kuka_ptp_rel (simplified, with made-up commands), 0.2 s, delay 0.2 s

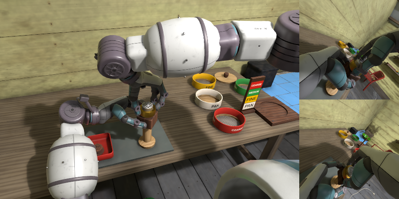R joints 131 -17 -97 78 80 -114 145, 623 317 187, 1 -1 -100, 58 -82 1, 49, tips 20 22 153, 32 90 155, 6 93 155. L joints 43 31 18 99 105 -90 20, 622 320 138, -33 -91 -26, -94 34 1, 52, tips 21 -21 153, 30 -92 155, 6 -94 155. Torso joints 368. Base. Camera 50 324 622, 82 -3 -58, -2 -100 1

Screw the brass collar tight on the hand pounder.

R: PTP_REL {A1 0.03, A2 0.07, A3 0.07, A4 -0.06, A5 -0.04, A6 0.14, A7 -0.52}
R: GRIP(52.7)
R: SET_thumb({thumb_x -0.3, thumb_y -1.3, thumb_z 0.2})
R: SET_index({index_x 0.3, index_y 2.4, index_z 0.2})
R: SET_middle({middle_x -0.1, middle_y 2.2, middle_z 0.1})
L: PTP_REL {A1 0.08, A2 0.03, A3 -0.01, A4 -0.04, A5 0.03, A6 -0.01, A7 0.03}
L: GRIP(53.4)
L: SET_thumb({thumb_x -1.2, thumb_y 7.6, thumb_z 1.0})
L: SET_index({index_x -0.1, index_y -5.4, index_z 1.0})
L: SET_middle({middle_x 0.0, middle_y -3.3, middle_z 0.9})
